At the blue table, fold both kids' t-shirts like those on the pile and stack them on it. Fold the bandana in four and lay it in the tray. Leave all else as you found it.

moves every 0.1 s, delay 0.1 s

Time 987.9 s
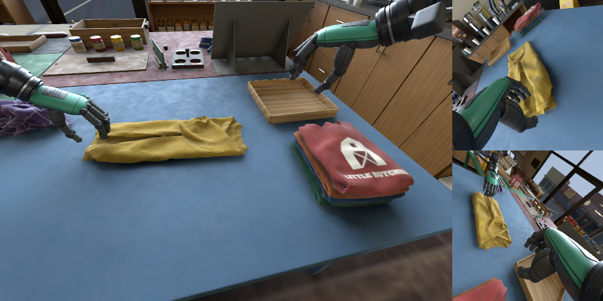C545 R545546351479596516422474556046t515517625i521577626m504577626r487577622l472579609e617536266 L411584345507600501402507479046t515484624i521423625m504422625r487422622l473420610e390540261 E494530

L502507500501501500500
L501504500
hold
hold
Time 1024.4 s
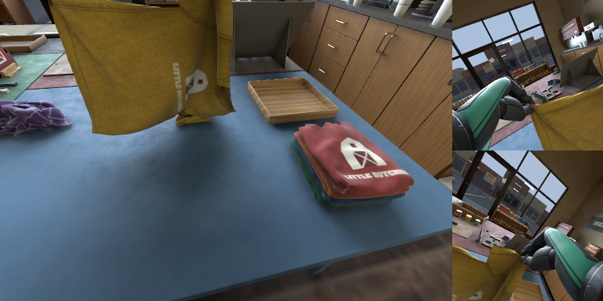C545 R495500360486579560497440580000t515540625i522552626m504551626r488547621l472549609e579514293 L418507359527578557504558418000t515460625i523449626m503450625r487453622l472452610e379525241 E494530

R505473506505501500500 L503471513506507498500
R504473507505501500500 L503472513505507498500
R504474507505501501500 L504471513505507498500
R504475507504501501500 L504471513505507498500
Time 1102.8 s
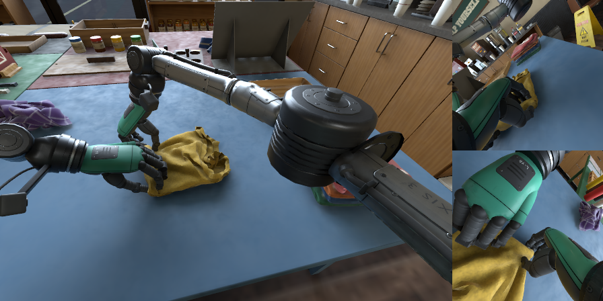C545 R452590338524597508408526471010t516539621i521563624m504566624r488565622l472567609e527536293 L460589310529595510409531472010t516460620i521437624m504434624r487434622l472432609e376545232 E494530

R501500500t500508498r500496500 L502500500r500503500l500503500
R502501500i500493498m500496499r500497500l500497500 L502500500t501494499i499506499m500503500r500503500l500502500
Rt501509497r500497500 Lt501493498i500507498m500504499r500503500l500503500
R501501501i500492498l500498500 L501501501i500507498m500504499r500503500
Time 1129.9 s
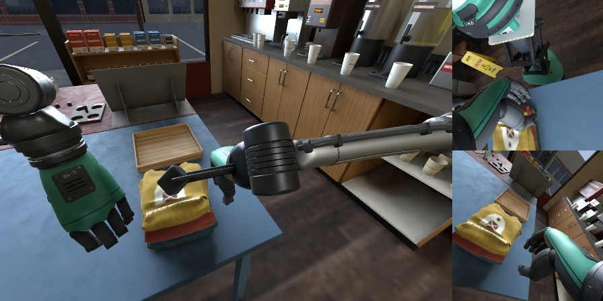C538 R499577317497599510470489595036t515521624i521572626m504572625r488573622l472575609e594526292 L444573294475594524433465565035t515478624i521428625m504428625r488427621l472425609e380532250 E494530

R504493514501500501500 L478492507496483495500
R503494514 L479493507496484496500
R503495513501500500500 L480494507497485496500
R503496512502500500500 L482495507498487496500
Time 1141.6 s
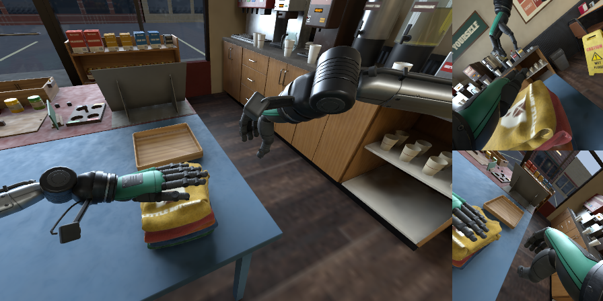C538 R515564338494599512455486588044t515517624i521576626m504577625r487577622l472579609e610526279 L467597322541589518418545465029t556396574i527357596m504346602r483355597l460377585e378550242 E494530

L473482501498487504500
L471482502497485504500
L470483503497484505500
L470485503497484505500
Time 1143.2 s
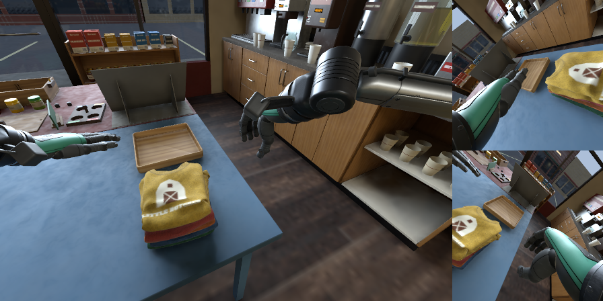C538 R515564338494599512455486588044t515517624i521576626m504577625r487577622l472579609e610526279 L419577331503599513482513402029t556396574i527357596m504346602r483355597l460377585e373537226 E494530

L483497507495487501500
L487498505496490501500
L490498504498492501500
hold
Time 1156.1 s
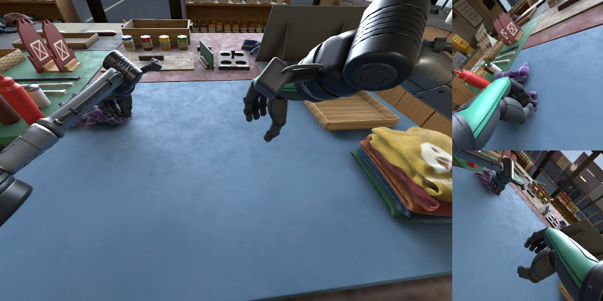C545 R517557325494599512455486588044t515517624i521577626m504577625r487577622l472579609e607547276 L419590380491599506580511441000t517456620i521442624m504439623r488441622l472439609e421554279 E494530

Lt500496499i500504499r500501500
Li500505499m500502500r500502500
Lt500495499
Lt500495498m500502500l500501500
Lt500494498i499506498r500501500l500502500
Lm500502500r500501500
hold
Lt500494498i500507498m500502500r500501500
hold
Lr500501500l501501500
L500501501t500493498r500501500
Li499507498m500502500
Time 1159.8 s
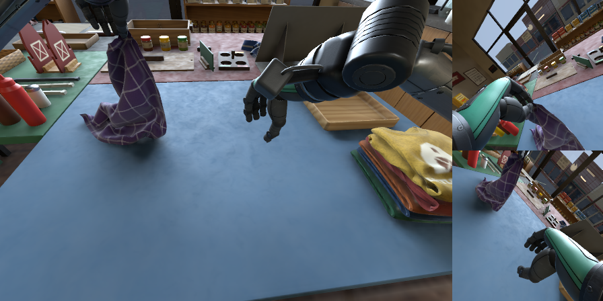C545 R517557325494599512455486588044t515517624i521577626m504577625r487577622l472579609e607547276 L448523359479586546536551422000t516455622i521443625m504445624r488447622l472446609e407539275 E494530

L509457488507509502500
L508457489508509502500
L508458489508509502500e498485499
L507459490507509502500e497484498
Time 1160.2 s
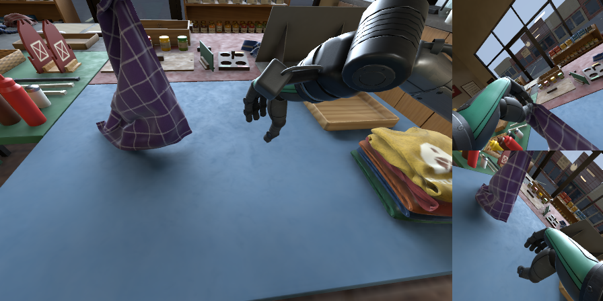C545 R517557325494599512455486588044t515517624i521577626m504577625r487577622l472579609e607547276 L452505354482580557524560424000t516455622i521443625m504445624r488447622l472446609e406534275 E494530

L506459490507508501500m500502500
L504460491507508501500
L504462492507508501500
L503463493507508501500i500509497r500501500
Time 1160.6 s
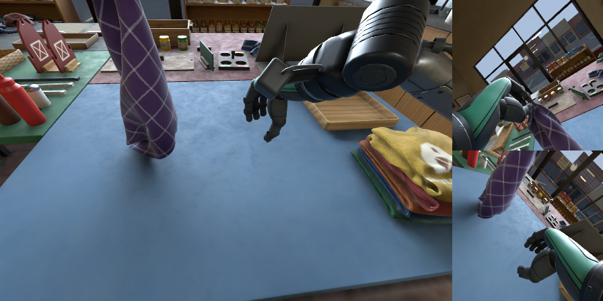C545 R517557325494599513455486588044t515517624i521577626m504577625r487577622l472579609e607547276 L455487350488573567513568428000t516455622i521443625m504445624r488447622l472446609e406527275 E494530

L503462493506508500500l500501500
L503461493506508500500
L503461493507508500500e501485498
L502462493506508500500
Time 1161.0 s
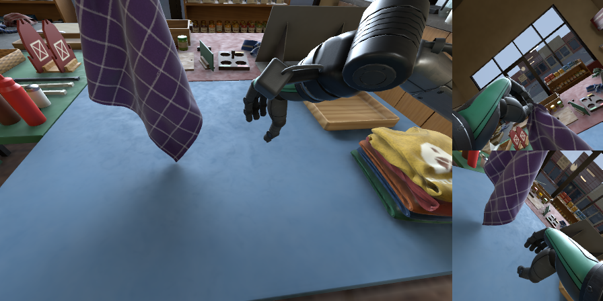C545 R517557325494599512455486588044t515517624i521577626m504577625r487577622l472579609e607547276 L457471348496567574504574433000t516455622i521444625m504445624r488448622l472446609e407522275 E494530

L501463494506508500500
L502467495505507500500t501490496
L501472496505506499500
L501477496504505499500
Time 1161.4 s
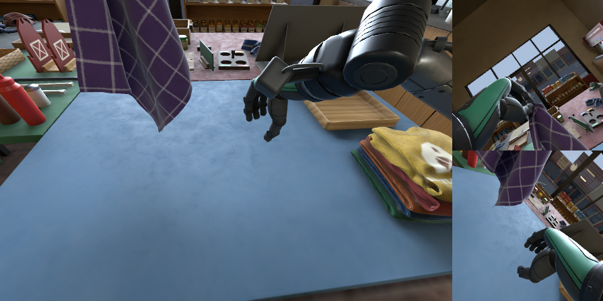C545 R517557324494599513455486588044t515517624i521577626m504577625r487577622l472579609e607547276 L458455345504561579496579439000t516455622i521444625m504445624r488448622l472447609e409516274 E494530

L500484497503504500500
L500491498
hold
hold
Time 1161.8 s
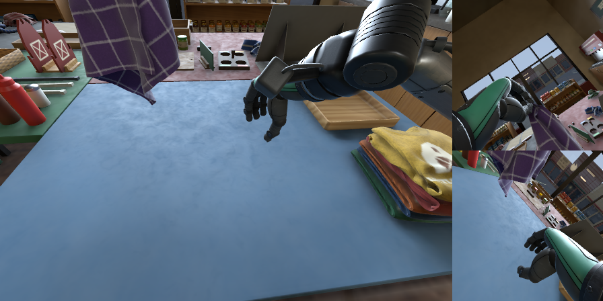C545 R517557324494599513455486588044t515517624i521577626m504577625r487577622l472579609e607547276 L459448344509557581493582443000t516455622i521444625m504445624r488448622l472447609e410513274 E494530

hold
L500500500
hold
hold
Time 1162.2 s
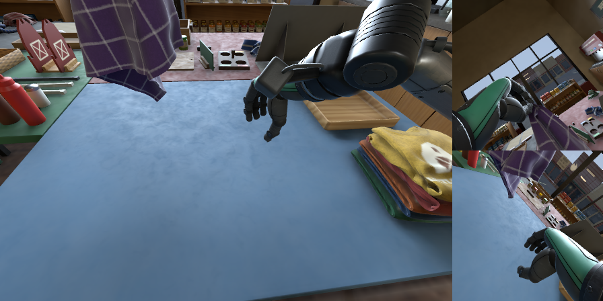C545 R517557324494599512455486588044t515517624i521577626m504577625r487577622l472579609e607547276 L459448344509557582493582443000t516455622i521444625m504445624r488448622l472447609e410513274 E494530

hold
hold
hold
hold
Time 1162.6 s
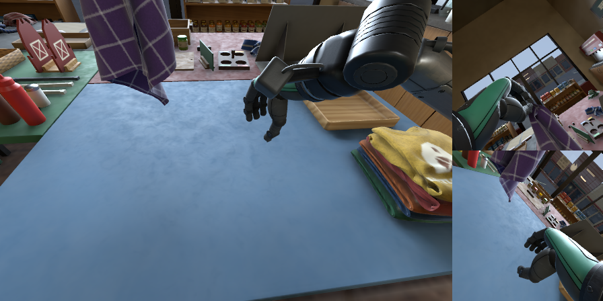C545 R517557324494599512455486588044t515517624i521577626m504577625r487577622l472579609e607547276 L459448344509557582493582443000t516455622i521444625m504445624r488448622l472447609e410513274 E494530

hold
hold
hold
hold
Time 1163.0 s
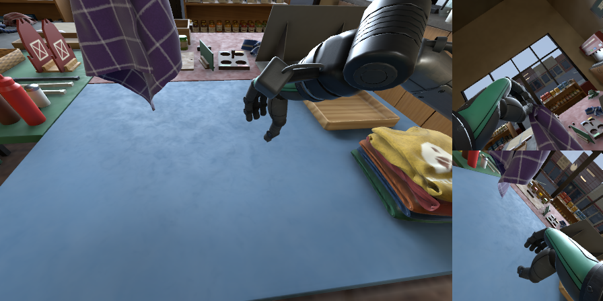C545 R517557324494599512455486588044t515517624i521577626m504577625r487577622l472579609e607547276 L459448344509557582493582443000t516455622i521444625m504445624r488448622l472447609e410513274 E494530

hold
hold
hold
hold
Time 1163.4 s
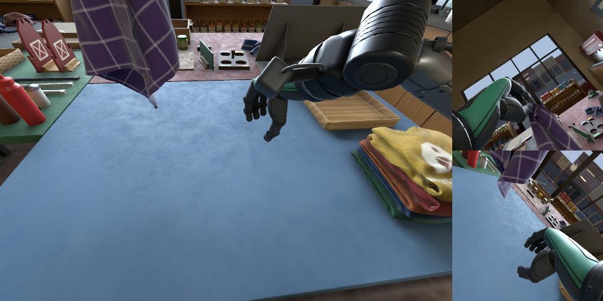C545 R517557324494599512455486588044t515517624i521577626m504577625r487577622l472579609e607547276 L459448344509557582493582443000t516455622i521444625m504445624r488448622l472447609e410513274 E494530

hold
hold
hold
hold
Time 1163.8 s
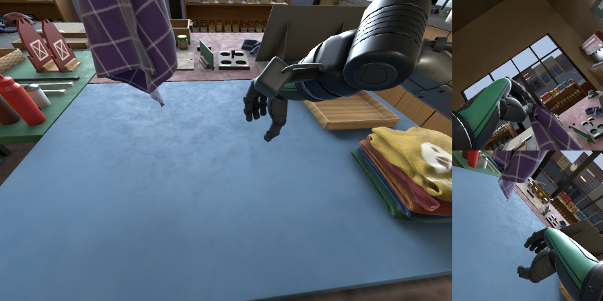C545 R517557324494599512455486588044t515517624i521577626m504577625r487577622l472579609e607547276 L459448344509557582493582443000t516455622i521444625m504445624r488448622l472447609e410513274 E494530

hold
hold
hold
hold
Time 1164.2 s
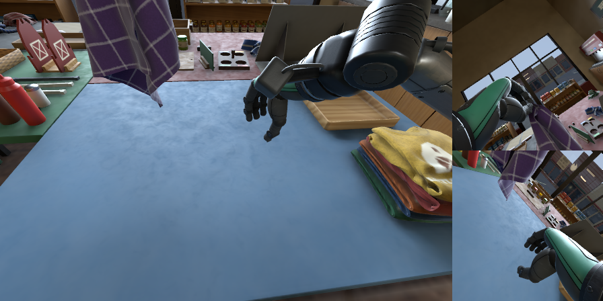C545 R517557324494599512455486588044t515517624i521577626m504577625r487577622l472579609e607547276 L459448344509557582493582443000t516455622i521444625m504445624r488448622l472447609e410513274 E494530

hold
hold
hold
hold
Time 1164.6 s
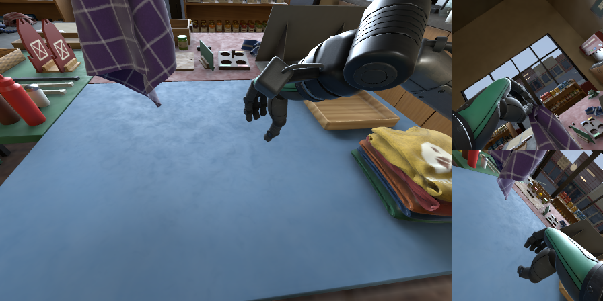C545 R517557324494599512455486588044t515517624i521577626m504577625r487577622l472579609e607547276 L459448344509557582493582443000t516455622i521444625m504445624r488448622l472447609e410513274 E494530

hold
hold
hold
hold
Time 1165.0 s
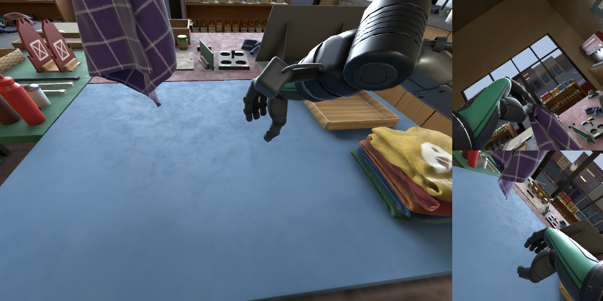C545 R517557324494599512455486588044t515517624i521577626m504577625r487577622l472579609e607547276 L459448344509557582493582443000t516455622i521444625m504445624r488448622l472447609e410513274 E494530

hold
hold
hold
hold
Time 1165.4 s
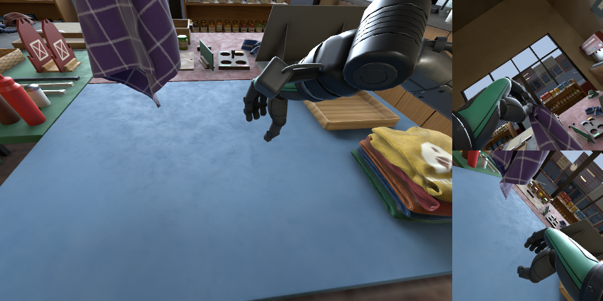C545 R517557324494599512455486588044t515517624i521577626m504577625r487577622l472579609e607547276 L459448344509557582493582443000t516455622i521444625m504445624r488448622l472447609e410513274 E494530

hold
hold
hold
hold
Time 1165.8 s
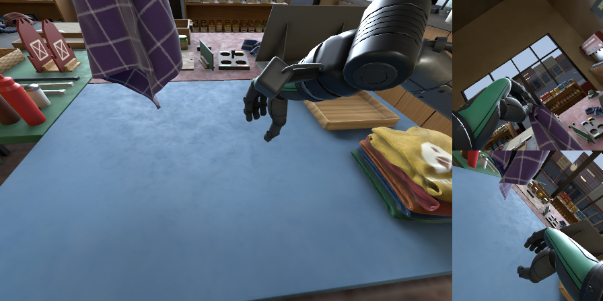C545 R517557324494599512455486588044t515517624i521577626m504577625r487577622l472579609e607547276 L459448344509557582493582443000t516455622i521444625m504445624r488448622l472447609e410513274 E494530

hold
hold
hold
hold
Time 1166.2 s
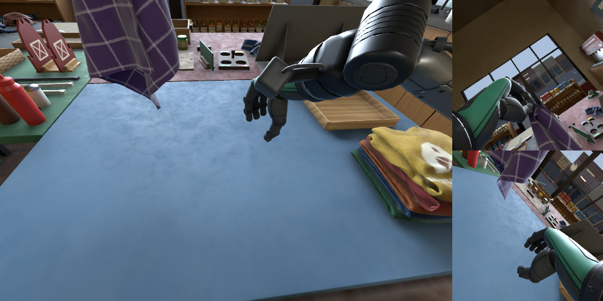C545 R517557324494599512455486588044t515517624i521577626m504577625r487577622l472579609e607547276 L459448344509557582493582443000t516455622i521444625m504445624r488448622l472447609e410513274 E494530

hold
hold
hold
hold
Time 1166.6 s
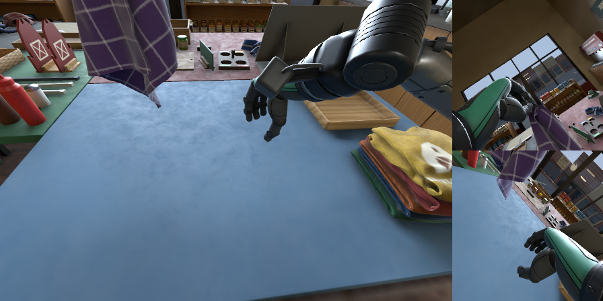C545 R517557324494599512455486588044t515517624i521577626m504577625r487577622l472579609e607547276 L459448344509557582493582443000t516455622i521444625m504445624r488448622l472447609e410513274 E494530

hold
hold
hold
hold
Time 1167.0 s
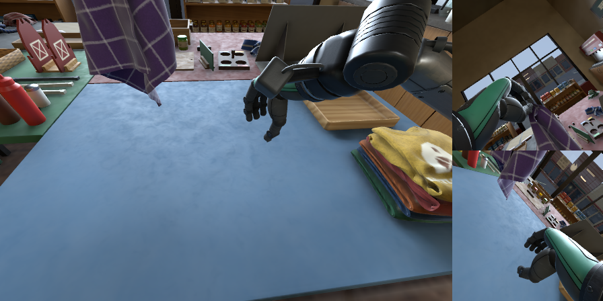C545 R517557324494599512455486588044t515517624i521577626m504577625r487577622l472579609e607547276 L459448344509557582493582443000t516455622i521444625m504445624r488448622l472447609e410513274 E494530

hold
hold
hold
hold
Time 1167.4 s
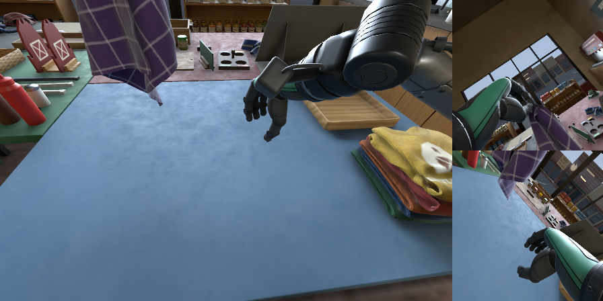C545 R517557324494599512455486588044t515517624i521577626m504577625r487577622l472579609e607547276 L459448344509557582493582443000t516455622i521444625m504445624r488448622l472447609e410513274 E494530

hold
hold
hold
hold
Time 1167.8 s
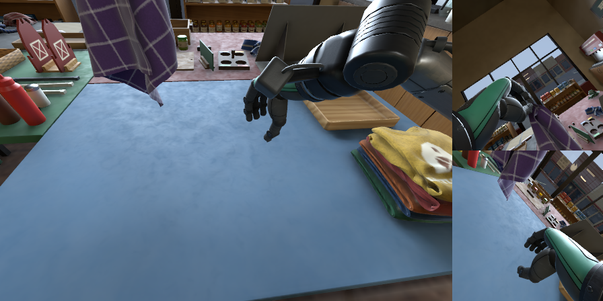C545 R517557324494599512455486588044t515517624i521577626m504577625r487577622l472579609e607547276 L459448344509557582493582443000t516455622i521444625m504445624r488448622l472447609e410513274 E494530

hold
hold
hold
hold
hold
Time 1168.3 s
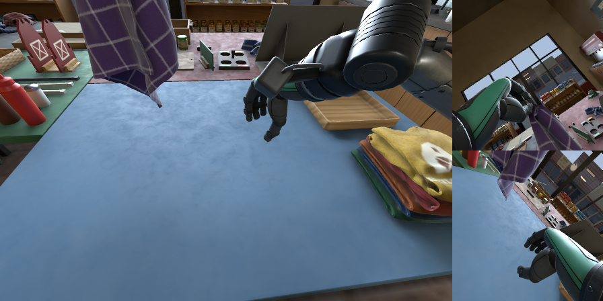C545 R517557324494599512455486588044t515517624i521577626m504577625r487577622l472579609e607547276 L459448344509557582493582443000t516455622i521444625m504445624r488448622l472447609e410513274 E494530

hold
hold
hold
hold
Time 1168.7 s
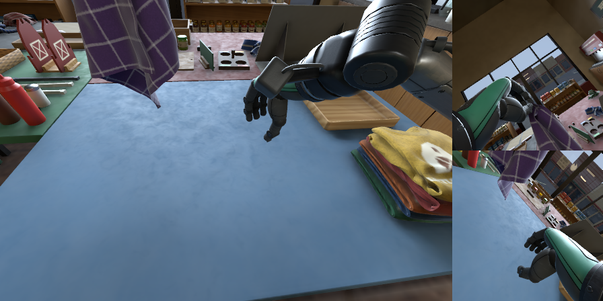C545 R517557324494599512455486588044t515517624i521577626m504577625r487577622l472579609e607547276 L459448344509557582493582443000t516455622i521444625m504445624r488448622l472447609e410513274 E494530

hold
hold
hold
hold
R498498500499501503500
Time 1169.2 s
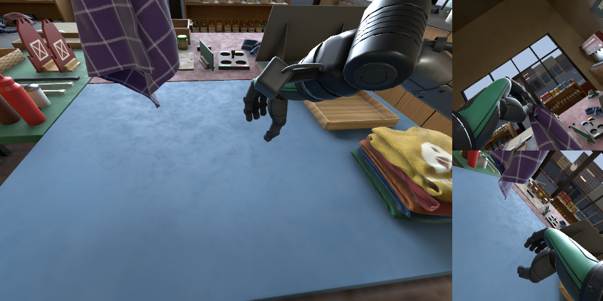C545 R517557324494599512455486588044t515517624i521577626m504577625r487577622l472579609e607547276 L459448344509557582493582443000t516455622i521444625m504445624r488448622l472447609e410513274 E494530

R497497501499501506500
R496495501498502508500
R495494501498502509500
R493493502497502510500
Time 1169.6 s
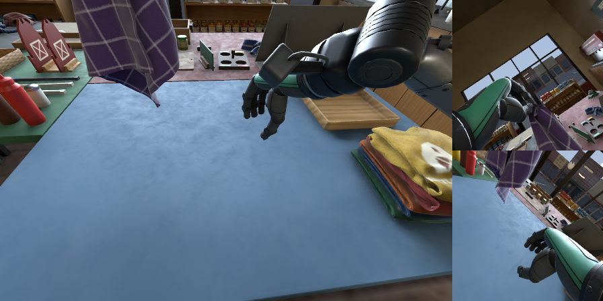C545 R515555325485598510458484590044t515517624i521577626m504577625r487577622l472579609e608547276 L459448344509557582493582443000t516455622i521444625m504445624r488448622l472447609e410513274 E494530

R493493502497503512500
R492492502497503514500
R492492502497503515500
R491490503496504516500
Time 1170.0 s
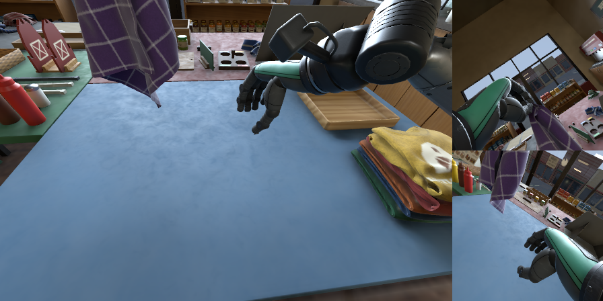C545 R511552326468594507465482592044t515517624i521577626m504577625r487577622l472579609e608549275 L459448344509557582493582443000t516455622i521444625m504445624r488448622l472447609e410513274 E494530

R490490503496504516500
R489490502496504517500
R489490502496504518500
R488491502496504519500e502507495
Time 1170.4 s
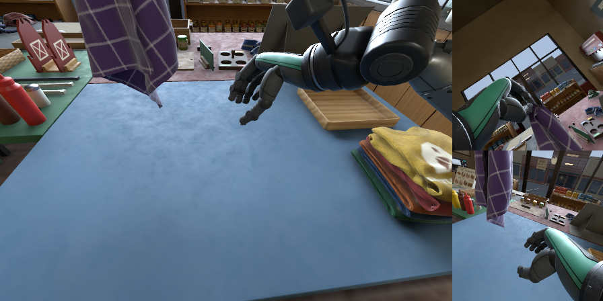C545 R506548327446584503475481595044t515517624i521577626m504577625r487577622l472579609e609552273 L459448344509557581493582443000t516455622i521444625m504445624r488448622l472447609e410513274 E494530

R488490503496504519500
R488490503496504519500
R488490502496504519500i500499500m500499500r500499500l500499500
R488491502496504519500
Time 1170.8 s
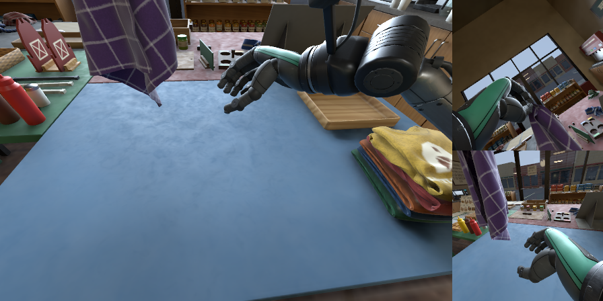C545 R500543328425567502486481597044t515517624i521577626m504577625r487577622l472579609e609556271 L459448344509557581493582443000t516455622i521444625m504445624r488448622l472447609e410513274 E494530

R488491502495504519500
R488491502495504519500
R488491502496504518500
R488492502496504517500
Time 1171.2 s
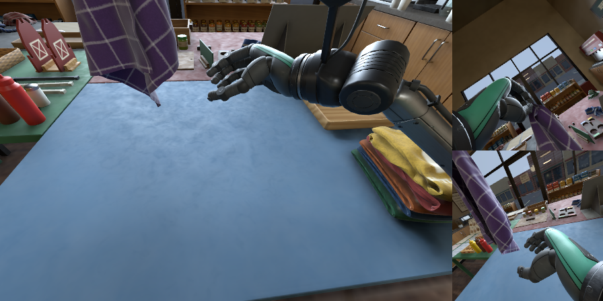C545 R495538329410544503497486599043t515517624i521576626m504576625r487576622l472578609e606562270 L459448344509557582493582443000t516455622i521444625m504445624r488448622l472447609e410513274 E494530

R488492502496504516500t500501500
R489493502496504516500
R490493501497504515500
R490493501497503513500
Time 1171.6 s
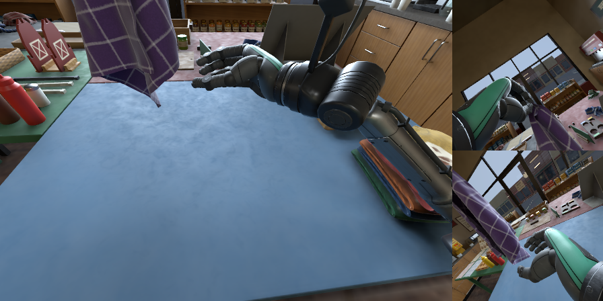C545 R490534330403522507505493600043t515518624i521576626m504576625r487576622l472578609e600571270 L459448344509557581493582443000t516455622i521444625m504445624r488448622l472447609e410513274 E494530

R491494501497503512500
R492495501498503511500
R493496500498502509500
R501500500500500500500
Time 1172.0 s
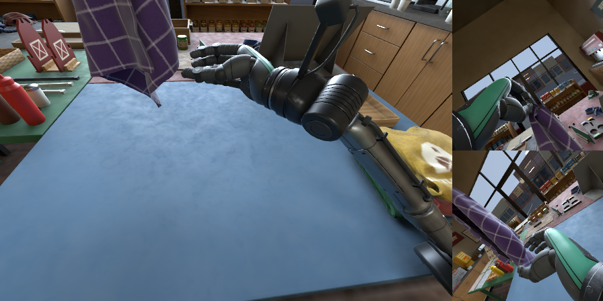C545 R487531331401510509509497600043t515518624i521576626m504576625r487576622l472578609e594578270 L459448344509557582493582443000t516455622i521444625m504445624r488448622l472447609e410513274 E494530

R501500500
hold
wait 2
R501500500
Re505495501
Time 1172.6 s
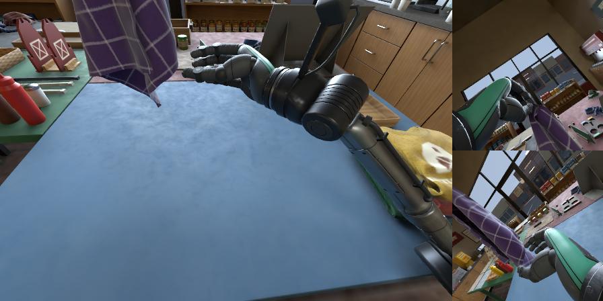C545 R487531331401510510509496600043t515518624i521576626m504576625r487576622l472578609e594578269 L459448344509557581493582443000t516455622i521444625m504445624r488448622l472447609e410513274 E494530

Re507491502
Re508491502
R500499499 L500499499
hold
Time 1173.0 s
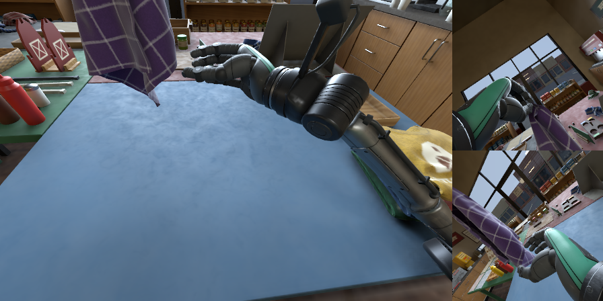C545 R487531331401509509509497600043t515518624i521576626m504576625r487576622l472578609e596576270 L459448344509557582493582443000t516455622i521444625m504445624r488448622l472447609e410513274 E494530

hold
hold
hold
hold
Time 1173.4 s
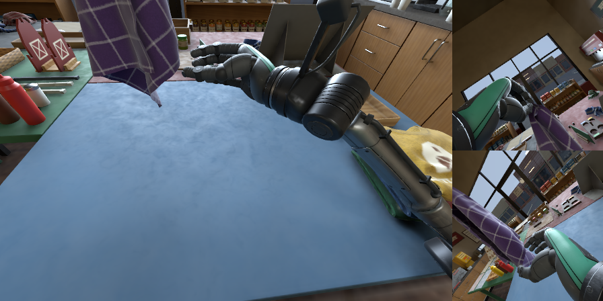C545 R487531331401510509509497600043t515518624i521576626m504576625r487576622l472578609e596575270 L459448344509557582493582443000t516455622i521444625m504445624r488448622l472447609e410513274 E494530

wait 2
Re503497501
Re512484503
R500499499e519472505
Re521466505
